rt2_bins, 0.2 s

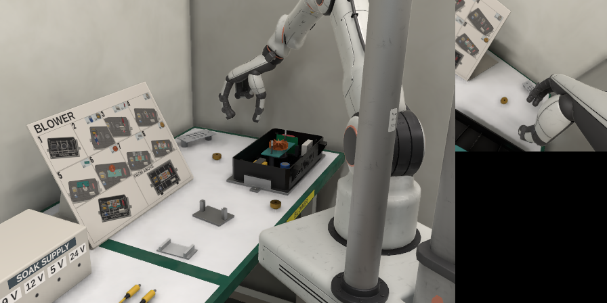R 756 -162 131, -1 2 -100, 86 52 1, 64, tips 21 24 177, 34 109 178, 10 109 178, -14 57 94, -30 56 84. Camera -547 704 632, 79 -49 -37, -53 -85 0

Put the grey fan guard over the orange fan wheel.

0 168 143 122 126 128 105 135 128 128 128 128 128 128 128 128 128 128 128 128 128 128 128
